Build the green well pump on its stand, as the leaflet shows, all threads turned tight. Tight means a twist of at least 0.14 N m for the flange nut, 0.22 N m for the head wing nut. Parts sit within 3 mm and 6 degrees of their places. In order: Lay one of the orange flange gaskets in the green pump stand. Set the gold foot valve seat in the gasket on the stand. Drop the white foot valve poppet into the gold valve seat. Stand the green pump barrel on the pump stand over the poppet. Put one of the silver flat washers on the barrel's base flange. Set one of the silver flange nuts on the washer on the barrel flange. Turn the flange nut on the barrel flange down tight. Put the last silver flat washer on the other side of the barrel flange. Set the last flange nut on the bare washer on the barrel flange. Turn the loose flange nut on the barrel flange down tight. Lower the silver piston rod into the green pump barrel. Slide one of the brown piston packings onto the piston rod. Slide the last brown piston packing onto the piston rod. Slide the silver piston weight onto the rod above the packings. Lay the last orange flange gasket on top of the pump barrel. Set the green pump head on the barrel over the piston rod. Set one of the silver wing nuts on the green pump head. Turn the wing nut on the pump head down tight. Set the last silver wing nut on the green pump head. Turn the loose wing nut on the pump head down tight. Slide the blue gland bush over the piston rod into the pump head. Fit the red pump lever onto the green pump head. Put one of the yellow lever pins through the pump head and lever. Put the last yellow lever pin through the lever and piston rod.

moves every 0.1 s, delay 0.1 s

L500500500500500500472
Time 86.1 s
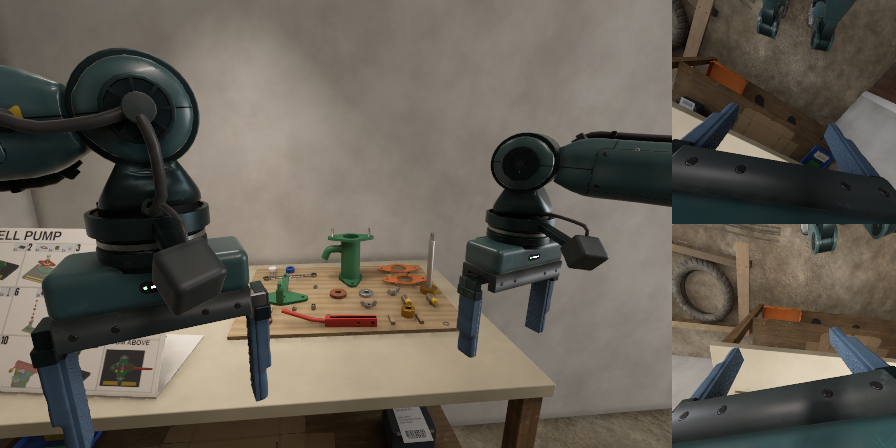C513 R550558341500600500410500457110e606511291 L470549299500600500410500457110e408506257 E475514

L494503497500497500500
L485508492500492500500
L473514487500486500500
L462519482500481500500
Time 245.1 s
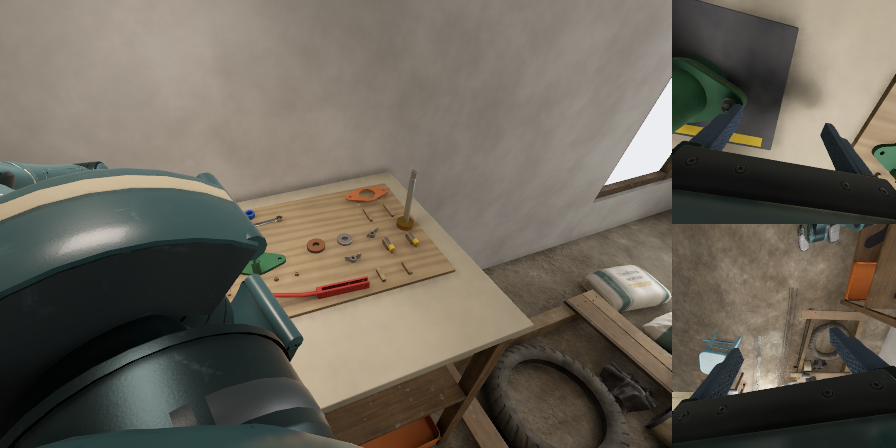C539 R622547199500600500441500581110e583500135 L383636379501600501593499536099e402546314 E554540

L494500493
L492500494
L491500496
L490500497
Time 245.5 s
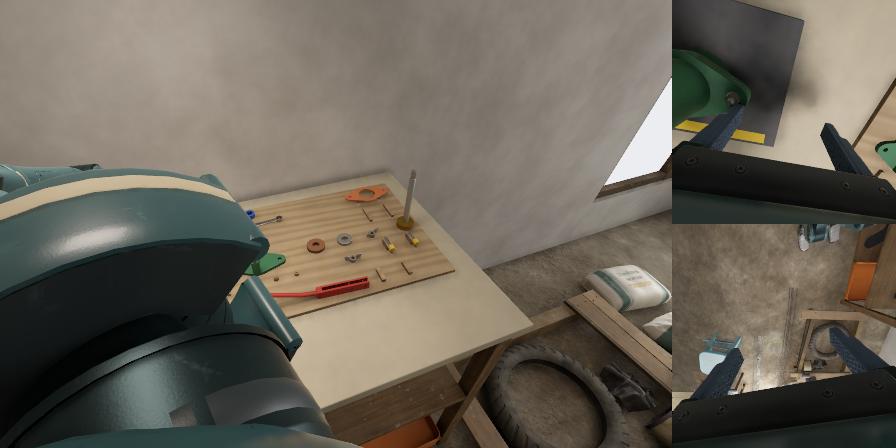C539 R622547199500600500441500581110e583500136 L382636377501600500593499537100e401546313 E554540

L492500500
L491500502
L493500504
L494500507
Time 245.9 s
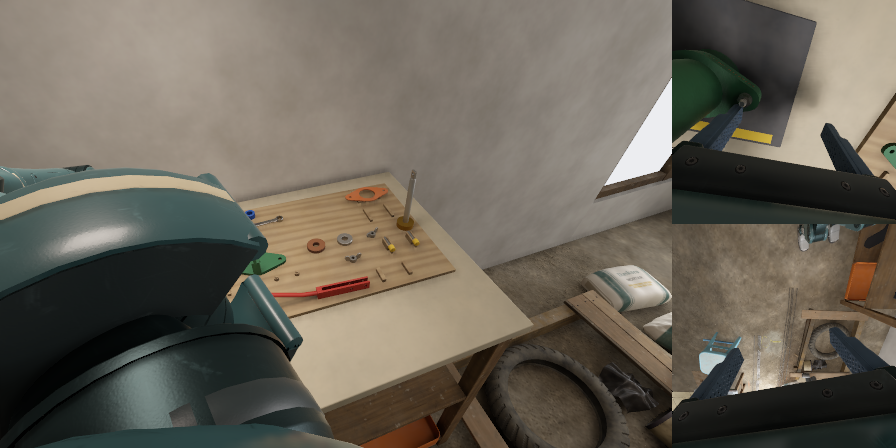C539 R622547199500600500441500581110e583500136 L379636376501600500592499538100e401547313 E554540

L497500508
L499500508
L499499508
L499500508
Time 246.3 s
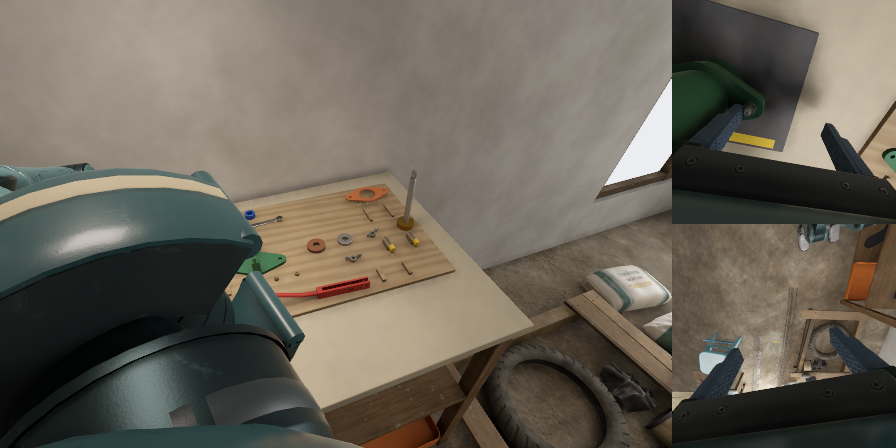C539 R622547199500600500441500581110e583500136 L377636378500600500593500538100e403548316 E554540

L499500508
L499500508
L500499508
L502499508
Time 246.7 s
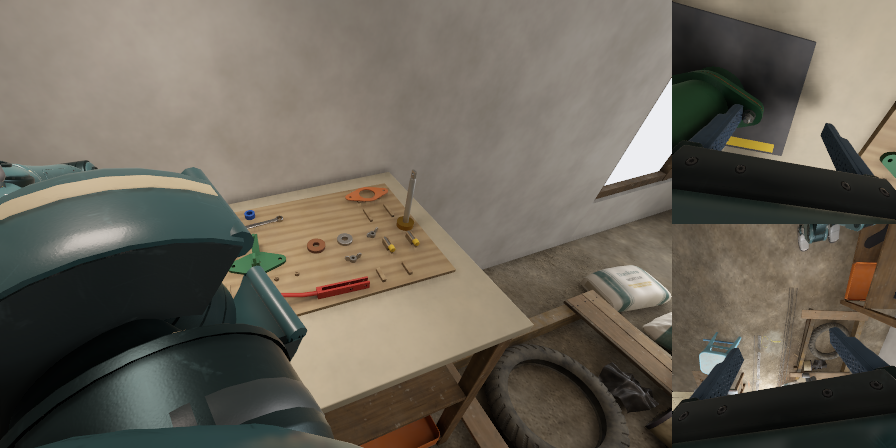C539 R622547199500600500441500581110e583500136 L376636380500600500593500538100e405550319 E554540

L503499509
L506500508
L508500506
L510500506
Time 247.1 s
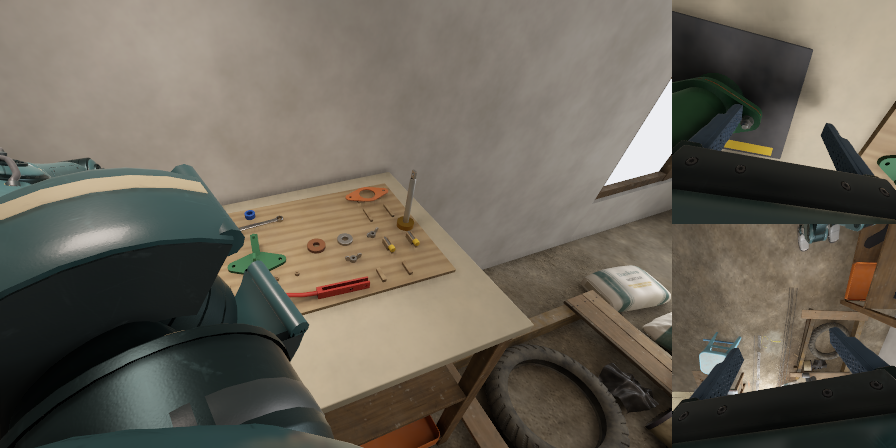C539 R623547199501600500441500581110e583500136 L376636382499600500593501537101e406550320 E554540

L512499506
L514499506501500498500
L500500500500500500500
hold
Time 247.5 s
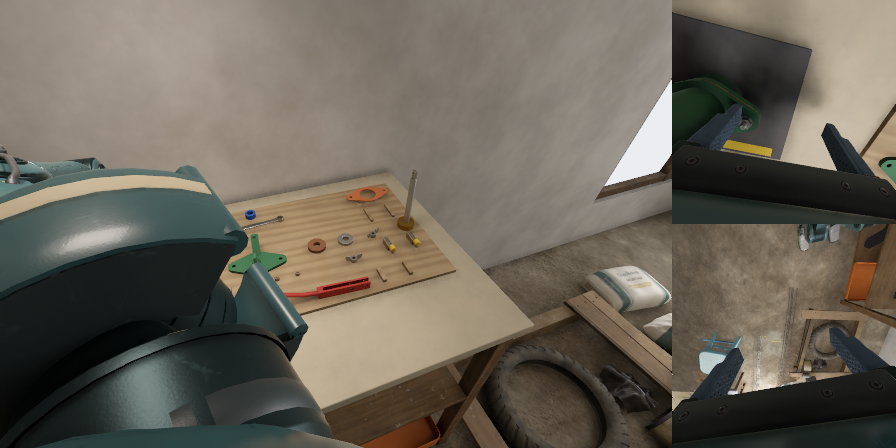C539 R623547199501600500441500581110e584500136 L377636382498600499593502537102e407550320 E554540

hold
hold
hold
hold
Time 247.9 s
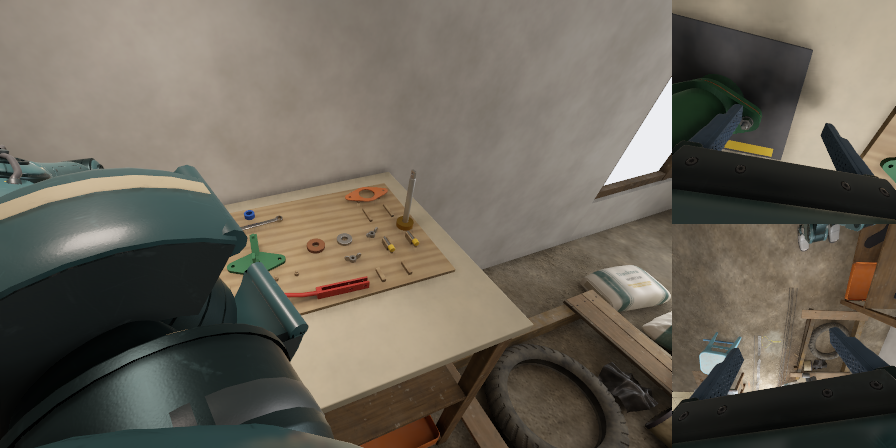C539 R623547199501600500441500581110e583500136 L376636382498600499593502537100e406550320 E554540

L501497502501499497500
L501493503502499496500
L504489504
L507487503
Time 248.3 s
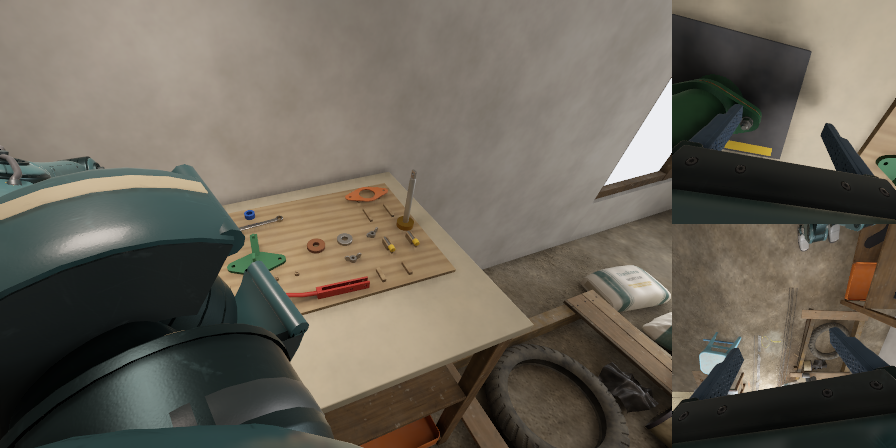C539 R623547199500600500441500581110e583500135 L376634383501600501593499537100e406549320 E554540

L513491501
L516495500501498500490
L509499499504488502500
L497500498508477504480
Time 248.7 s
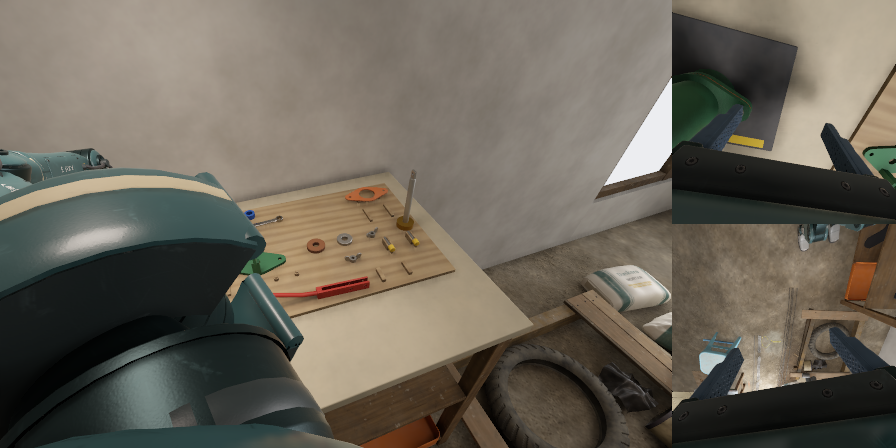C539 R622547199500600500441500581110e583500135 L382631383501600502592498540095e403544317 E554540

L491500497510471506500e489489483
L490500497509471507487e493487487
L490500497508470508500e496486493
L490500496508470509487
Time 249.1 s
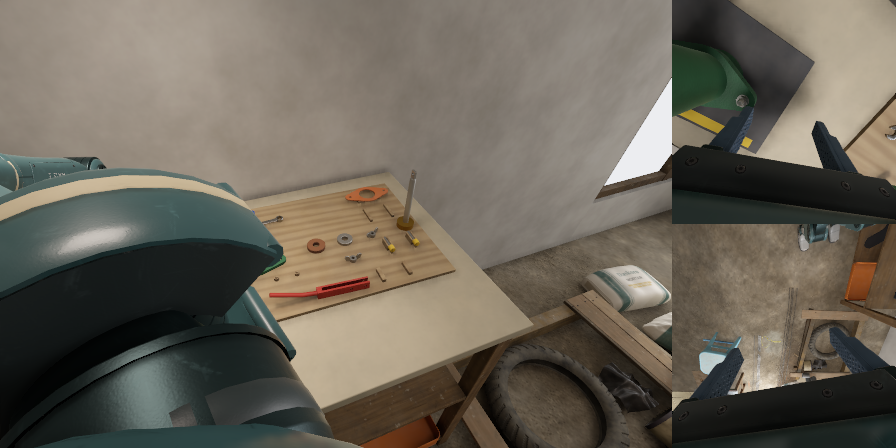C539 R622547199501600500441500581110e583500136 L378631382489599513569499573068e400539312 E554540

L489500495507471510500
L489499495506470510488
L489499494504470510500
L490499494503470511487e511494516
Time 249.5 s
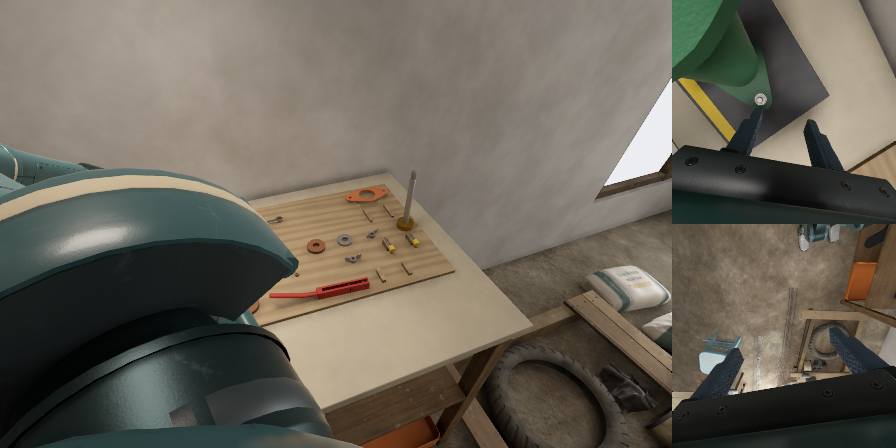C539 R622548199500600500441500581110e583500135 L374631380469594512533498595048e403533316 E554540

L490499493502470512500e512499517
L490499492501470512487e513504519
L490498492499470512500
L491500492498473511500
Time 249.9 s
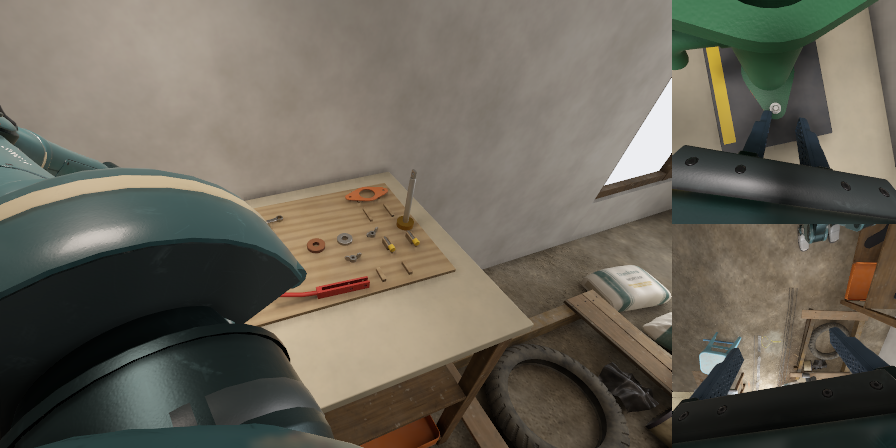C539 R622547199500600500441500581110e583500136 L370631377452588497490498600026e408534324 E554540

L493506494499482507500
L493511496
L494510498
L497507499500500500474e508503508
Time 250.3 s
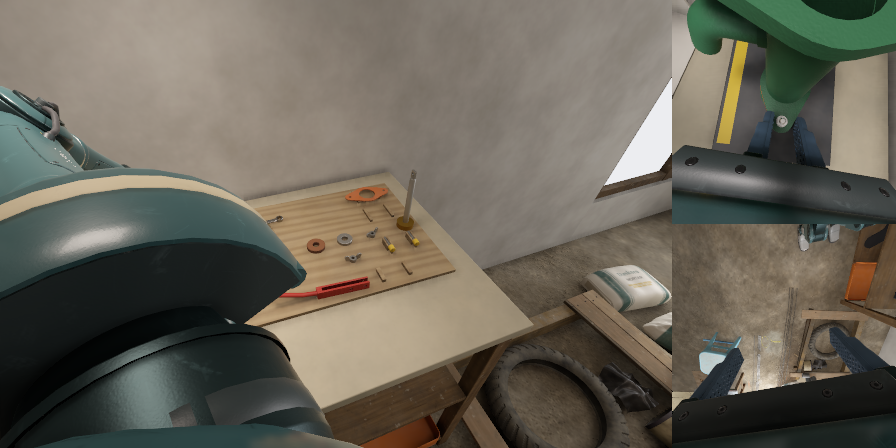C539 R622547199500600500441500581110e583500135 L367634375447583484470498595026e413537330 E554540

L499503500
hold
hold
hold
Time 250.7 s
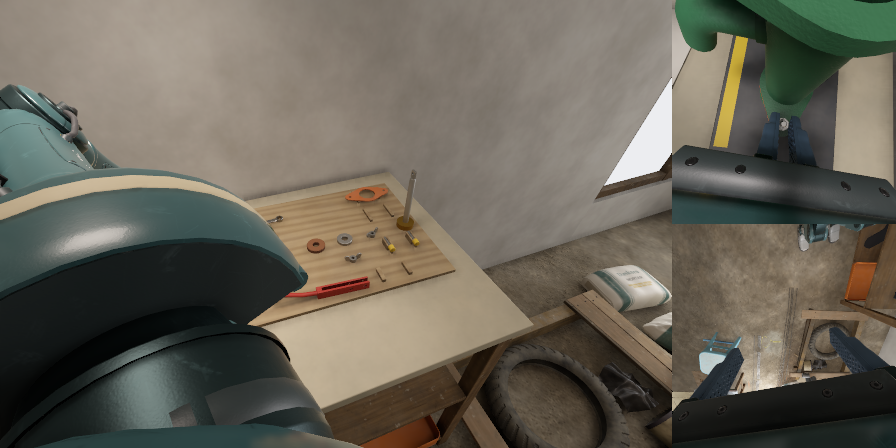C539 R622547199500600500441500581110e583500136 L366635374447583484469498595012e414537332 E554540

hold
L498500501500506500500
L498500501499512500500e499492498
L497500501499515500500
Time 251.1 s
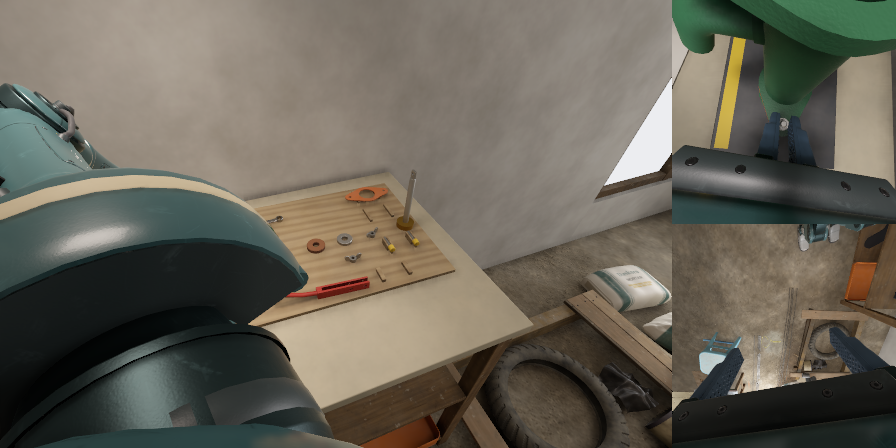C539 R622547199500600500441500581110e583500136 L366635375446584488477499597012e414536331 E554540

L497500501499515500500
L498500501500514500500
L498500501500515501500
L498500501500515501500
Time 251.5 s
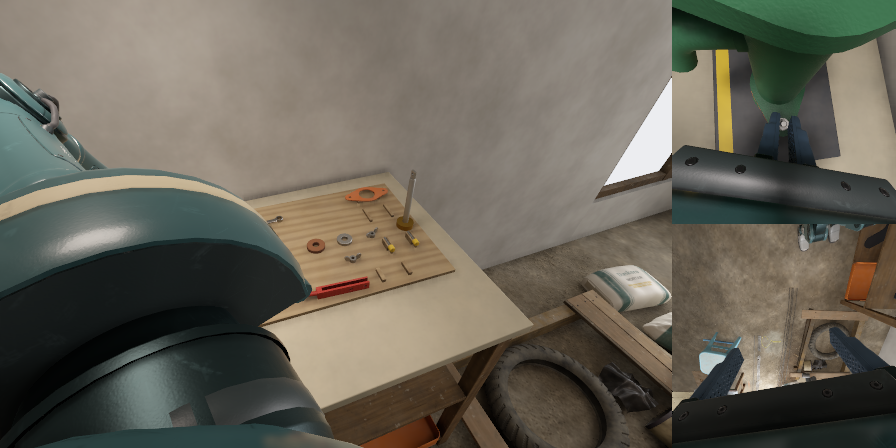C539 R622547199500600500441500581110e583500136 L366635375445583499497499600012e412532329 E554540

L497500501500514500500
L498500501500514500500
L498500502500515500500
L498500502500515501500e495495493
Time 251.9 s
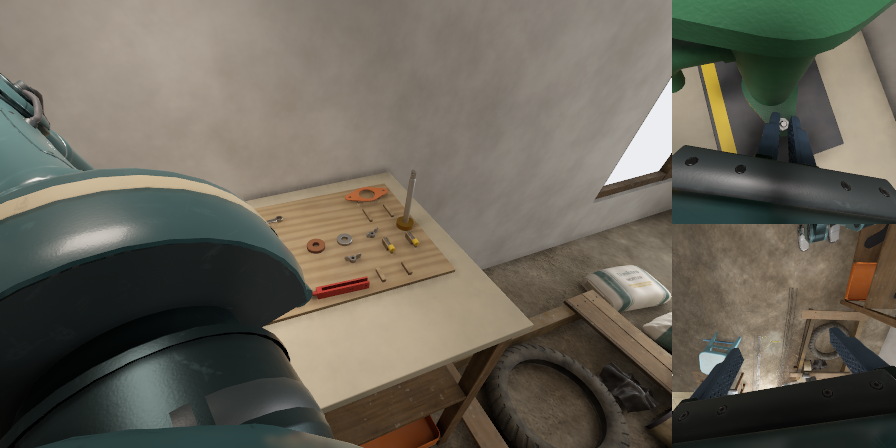C539 R622547199500600500441500581110e583500136 L366635375446584510516499599012e410529326 E554540

L498500502500515501500
L498501502500512500500
L500501500500497500500
hold
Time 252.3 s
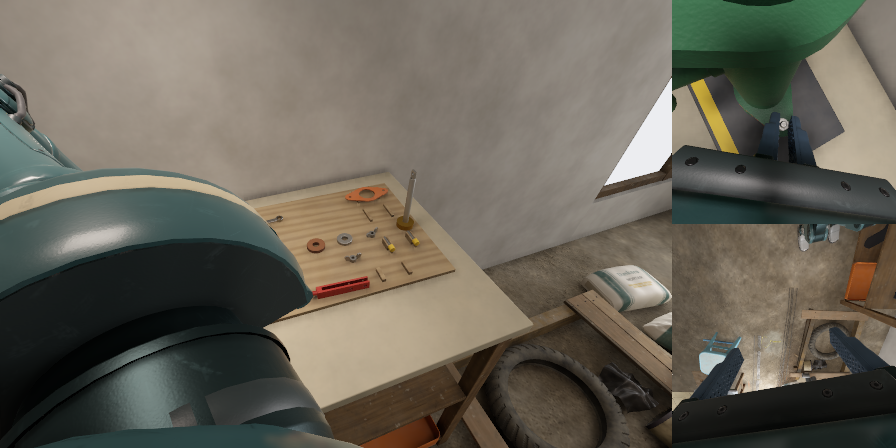C539 R622547199500600500441500581110e583500136 L366635375447583515526499597012e409528325 E554540

hold
hold
hold
L499501501499504500500
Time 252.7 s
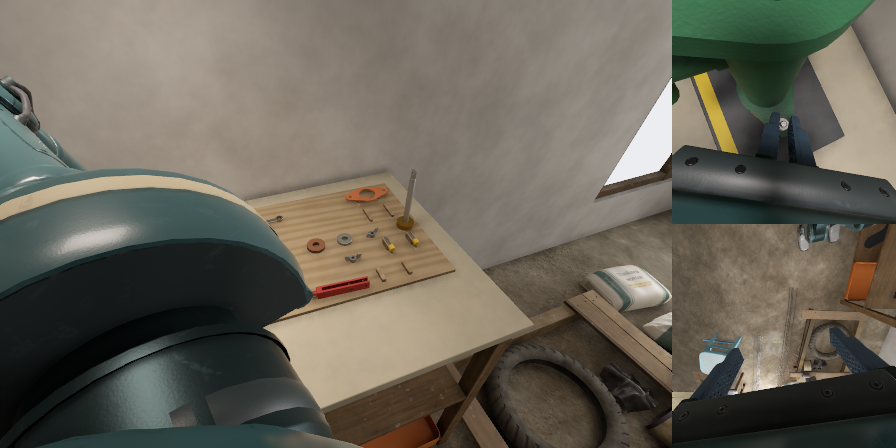C539 R622547199500600500441500581110e583500136 L366635375446583514522499597012e409528325 E554540

L498502501499508500500
L498502501499509500500
L498502501499508500500
R499500501
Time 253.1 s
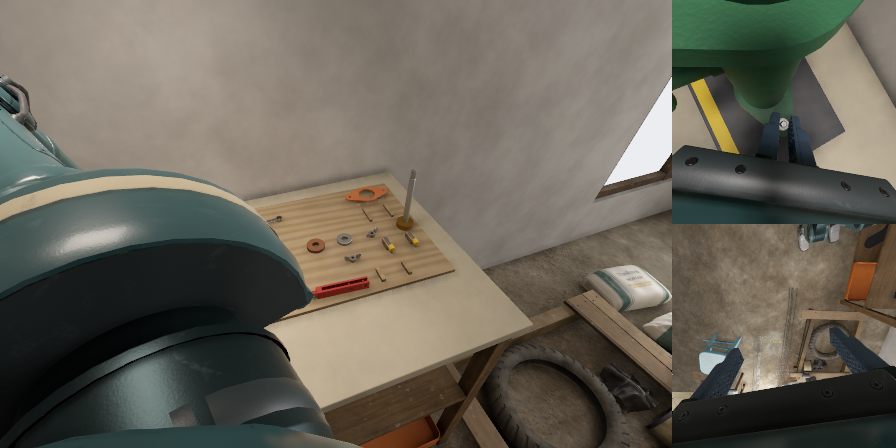C539 R622547199500600500441500581110e583500136 L366635375448583518531499595012e409528325 E554540

hold
hold
L498502501500501500500
L498502501500502500500
L498502501500504500500
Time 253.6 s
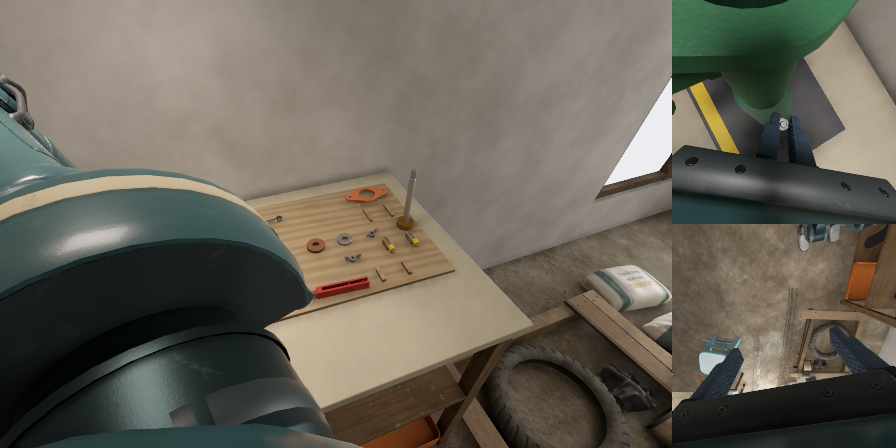C539 R622547199500600500441500581110e583500136 L366635375448584518532499595012e409527324 E554540

L498502501500507500500
L499501500500500500500
hold
hold
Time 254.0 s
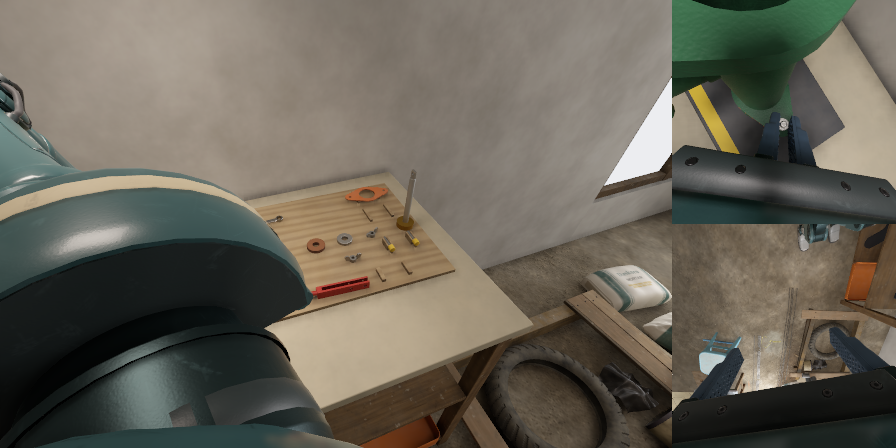C539 R622547199500600500441500581110e583500136 L366635375448584519533499594012e409527324 E554540

hold
L499501501
hold
L499501501500503500500
L498502502499507501500
L498502502499509501500
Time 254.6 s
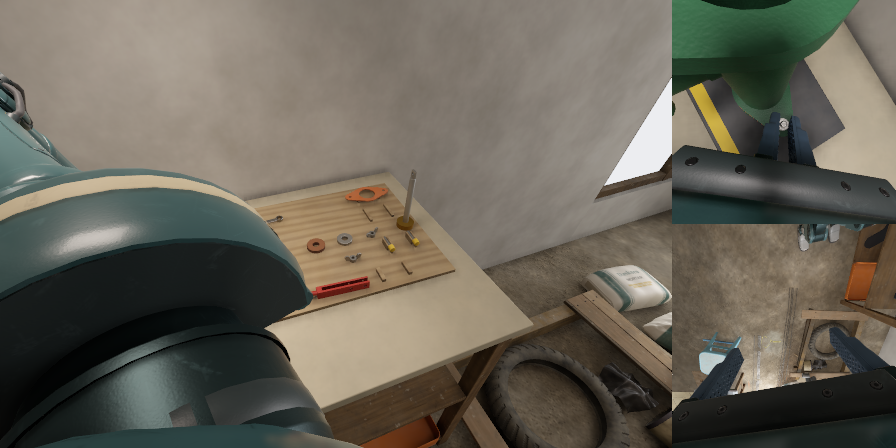C539 R622547199500600500441500581110e583500136 L366635375449584520534499594012e409527324 E554540

L498502502500508500500
L498502501500505500500
hold
hold
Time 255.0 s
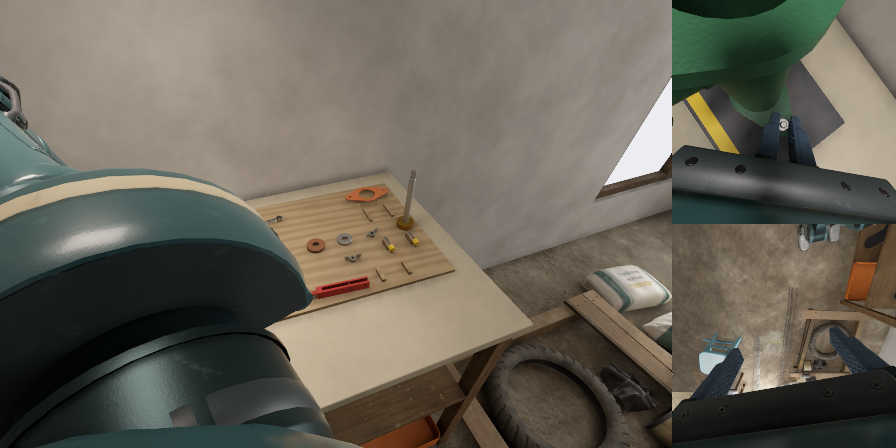C539 R622547199500600500441500581110e583500136 L366635375450583524542500591012e408526324 E554540

L500501500500500500500
hold
hold
hold
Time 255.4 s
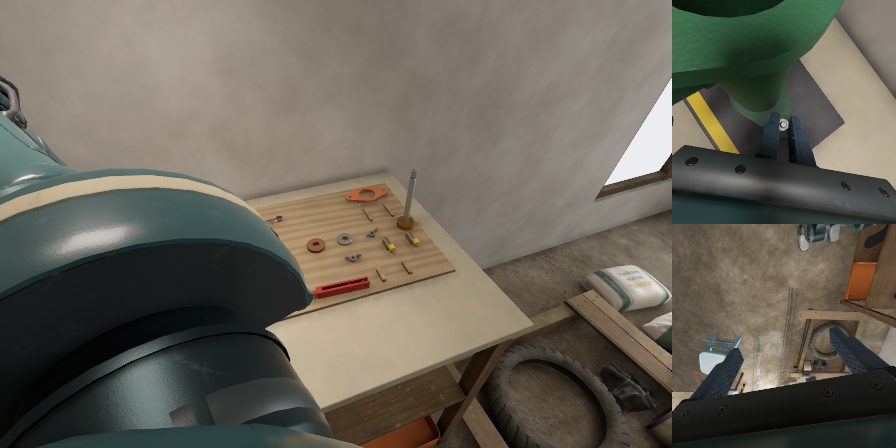C539 R622547199500600500441500581110e583500136 L366635375450583523541499591012e408526323 E554540

L500500500500500500500
hold
hold
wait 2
L500500500500501500510
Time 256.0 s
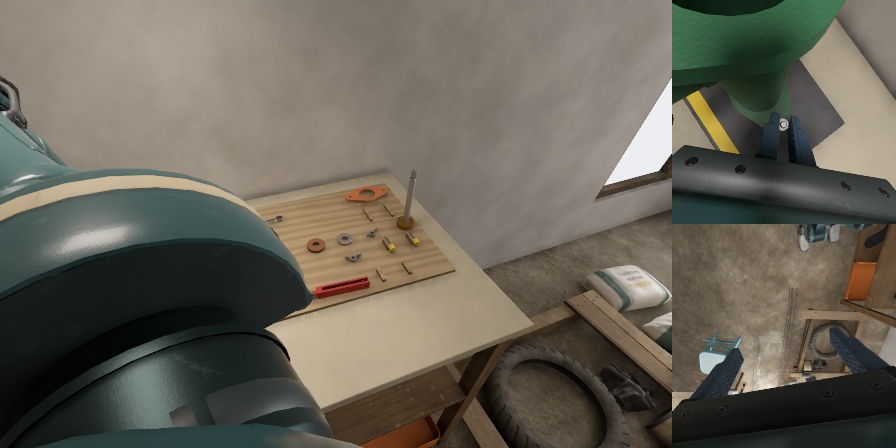C539 R623547199500600500441500581110e583500136 L366635375450583523541499591012e408526323 E554540

hold
hold
hold
hold
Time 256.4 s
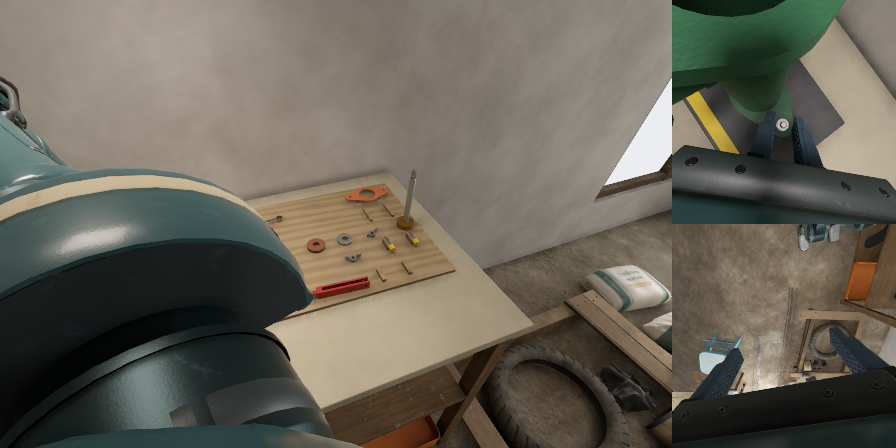C539 R623547199500600500441500581110e583500136 L366635375450583523541499591022e408526323 E554540

hold
L503492500500501500500
L506485501500500500503
L504487501500496500500
L501496500500492500500
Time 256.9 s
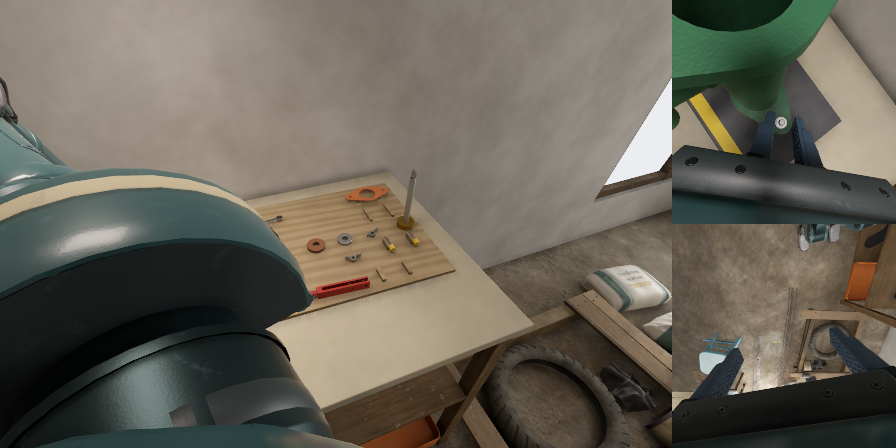C539 R623547199500600500441500581110e583500136 L368631375450583523541499591025e407523321 E554540

L499501501500489500500
L498503501500489500500
L497507500
L494511500500498500500
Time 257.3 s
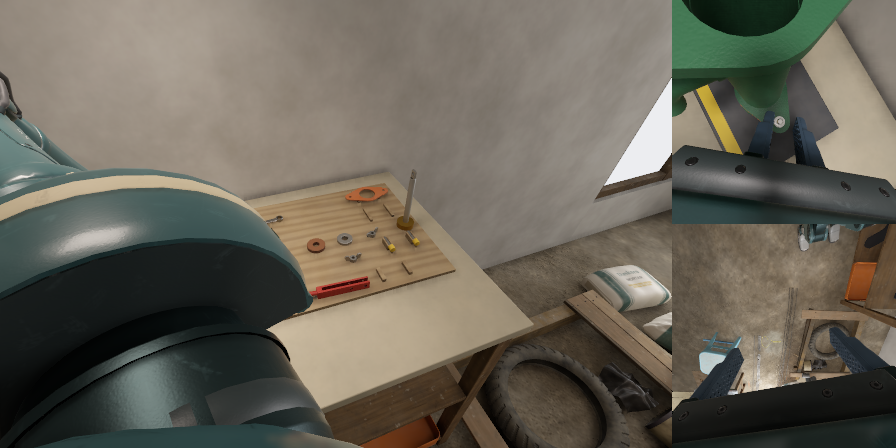C539 R623547199500600500441500581110e583500135 L367631375447583516528499596025e409526324 E554540

L495511500
L497508500
hold
hold
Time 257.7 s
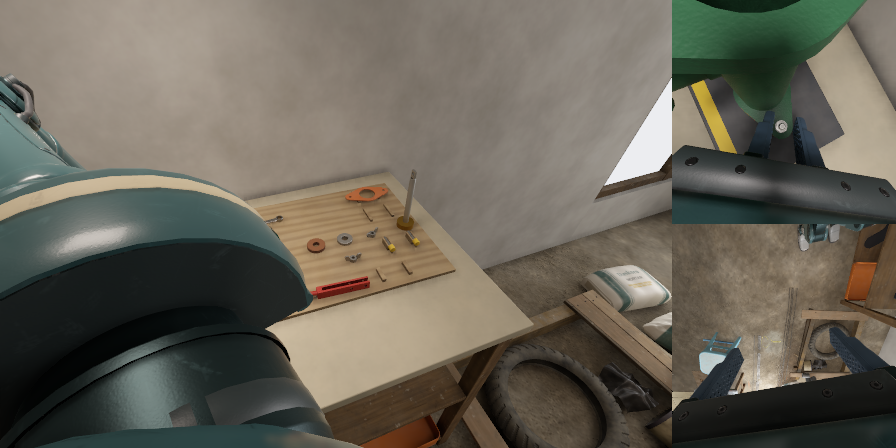C539 R623547199500600500441500581110e583500135 L365635375447583515527500596025e410528326 E554540

L500500500
L500500500500500500475
hold
L500500500
hold
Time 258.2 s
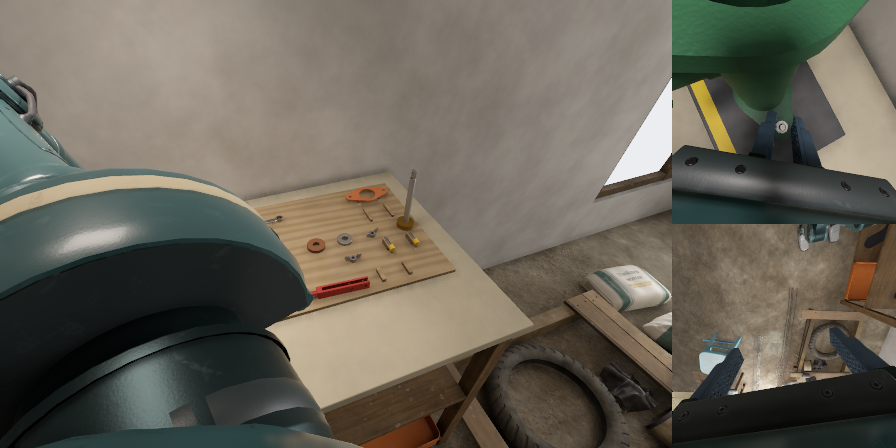C539 R623547199500600500441500581110e583500136 L365635375447583515527500596013e410528326 E554540

hold
hold
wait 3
L501500501500505500500
L501500501500509500500
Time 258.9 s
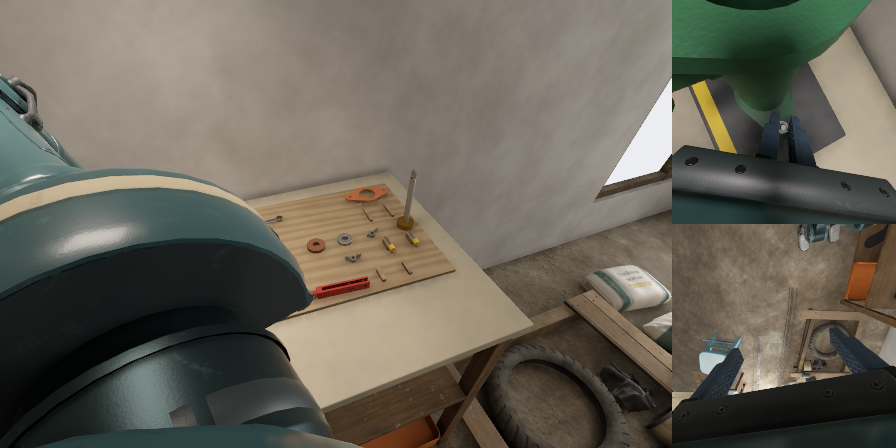C539 R623547199500600500441500581110e583500136 L365635375447583515527500596012e410528326 E554540

L501500501500512499500
L501500501500513499500
L500500500500497500500
hold
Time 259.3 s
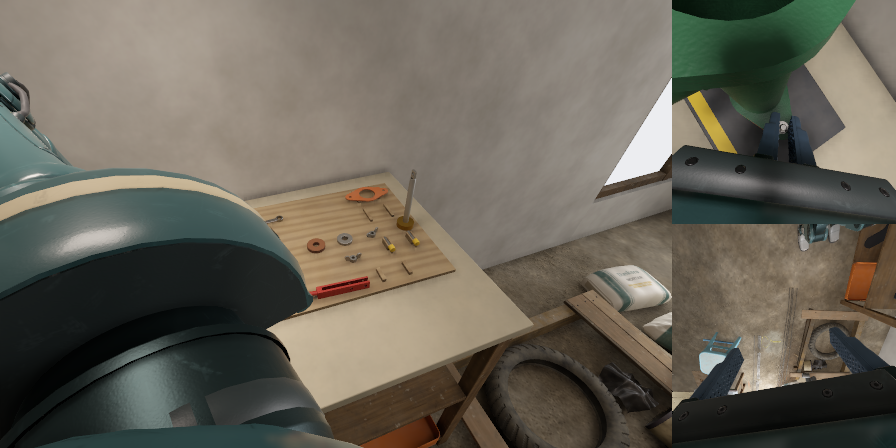C539 R623547199500600500441500581110e583500136 L365635375450583523540499592012e410527325 E554540

hold
hold
hold
L501500500501503500500
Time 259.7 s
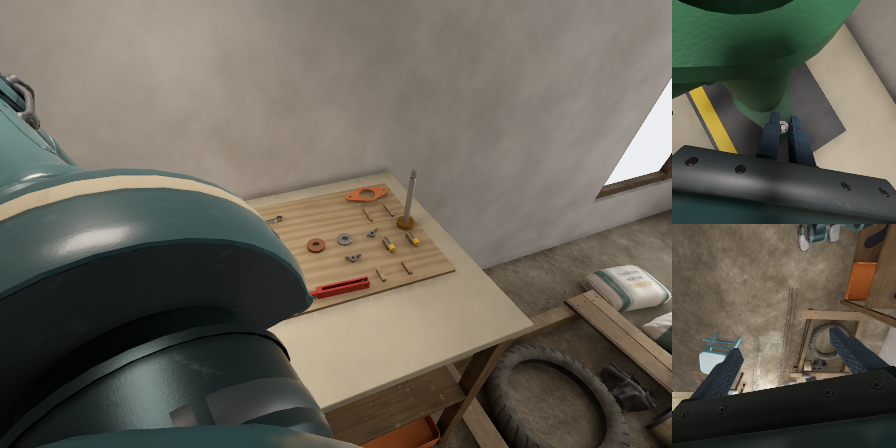C539 R623547199500600500441500581110e583500136 L365635375448583518533500594012e410527326 E554540

L502499500501507500500
L502499500500509500500
L502499500500507500500
hold
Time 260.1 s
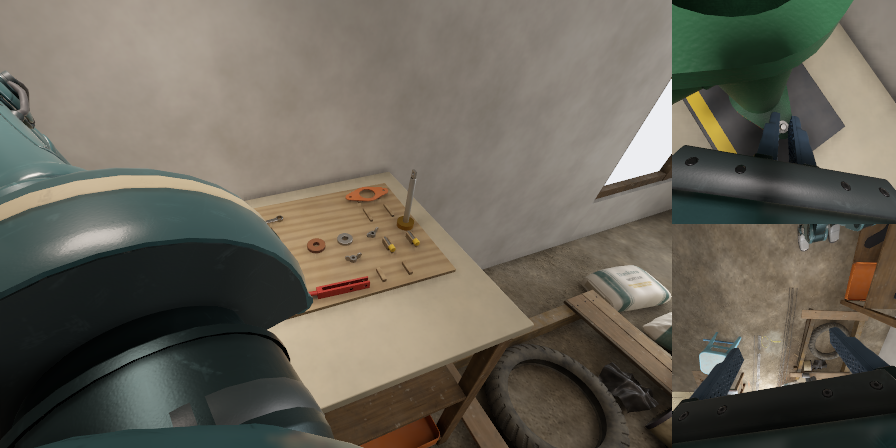C539 R623547199500600500441500581110e583500135 L366635375449583523540499591012e410526324 E554540

hold
hold
L501499500500507499500
L502499500500511499500
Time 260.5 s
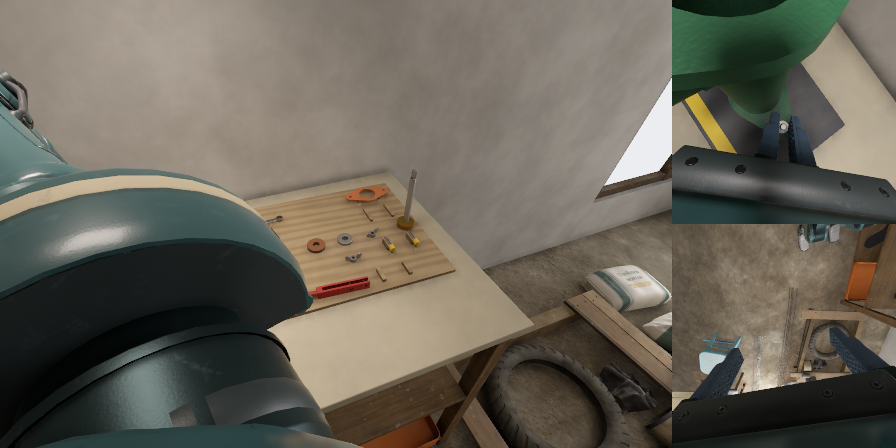C539 R623547199500600500441500581110e583500135 L366635375450583525543499590013e409526324 E554540

L501499500500513500500
L501499500499512500500
L501499500499509500500
hold
